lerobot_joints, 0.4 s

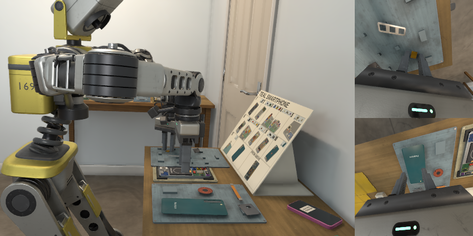R joints 100 58 -103 121 -88 83 -121, 374 -218 127, 0 0 -100, -6 100 0, 40. L joints 98 61 -125 122 -102 64 -58, 345 255 15, 0 -1 -100, -86 51 0, 23. Torso joints 395. Base. Camera 308 -992 423, 5 97 -22, 100 -4 5
{"right_j1.pos": 99.9, "right_j2.pos": 57.6, "right_j3.pos": -103.3, "right_j4.pos": 121.0, "right_j5.pos": -88.2, "right_j6.pos": 83.0, "right_j7.pos": -120.6, "right_grip.pos": 36, "left_j1.pos": 97.7, "left_j2.pos": 61.0, "left_j3.pos": -125.3, "left_j4.pos": 121.6, "left_j5.pos": -102.3, "left_j6.pos": 63.7, "left_j7.pos": -58.5, "left_grip.pos": 21, "t1.pos": 394.9, "forward.pos": 0.0, "left.pos": 0.0, "turn_left.pos": 0.0}

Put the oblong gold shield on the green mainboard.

{"right_j1.pos": 99.9, "right_j2.pos": 57.6, "right_j3.pos": -103.3, "right_j4.pos": 121.0, "right_j5.pos": -88.2, "right_j6.pos": 83.0, "right_j7.pos": -120.6, "right_grip.pos": 36, "left_j1.pos": 97.4, "left_j2.pos": 60.8, "left_j3.pos": -125.3, "left_j4.pos": 121.4, "left_j5.pos": -102.5, "left_j6.pos": 63.4, "left_j7.pos": -58.4, "left_grip.pos": 18, "t1.pos": 394.9, "forward.pos": 0.0, "left.pos": 0.0, "turn_left.pos": 0.0}
